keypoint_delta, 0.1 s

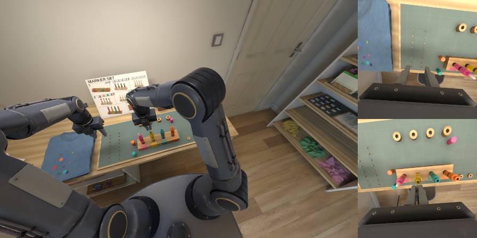R -167 554 366, 0 100 0, 96 0 28, 6. L -421 558 321, 1 100 0, 96 -1 29, 40. Base. Camera 758, 0 79 61, 100 0 0

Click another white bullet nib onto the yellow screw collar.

R501510501506501502494501499 L500500500 B500500500
